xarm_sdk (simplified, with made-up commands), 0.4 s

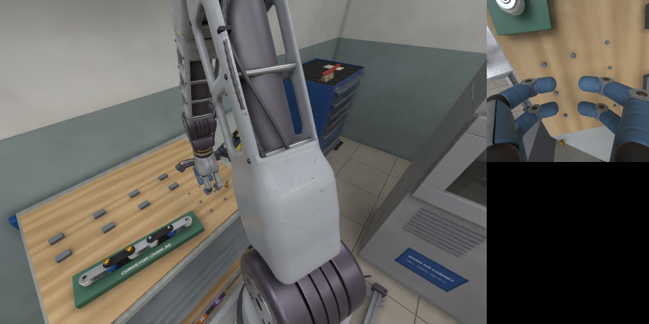R 654 -148 87, 0 1 -100, 96 -27 0, 25, tips 18 -21 131, 18 21 131, -18 20 130, -18 -20 131. Base. Camera 242 127 604, 51 -57 -65, -74 -67 0
arm.set_servo_cartesian([654.0, -147.8, 87.0, 179.9, -0.3, 74.5])
arm.set_gripper_position(170)
arm.move_thumb(18.4, -20.7, 130.7)
arm.move_index(18.4, 20.6, 130.7)
arm.move_middle(-18.4, 20.1, 130.5)
arm.move_ring(-18.4, -20.5, 130.9)
base.move(0.0, 0.0, 0.0)

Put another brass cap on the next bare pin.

arm.set_servo_cartesian([656.6, -239.2, 58.7, 179.8, 0.0, 72.7])
arm.set_gripper_position(172)
arm.move_thumb(18.4, -20.3, 130.7)
arm.move_index(18.4, 20.4, 130.6)
arm.move_middle(-18.4, 20.2, 130.6)
arm.move_ring(-18.4, -20.7, 130.9)
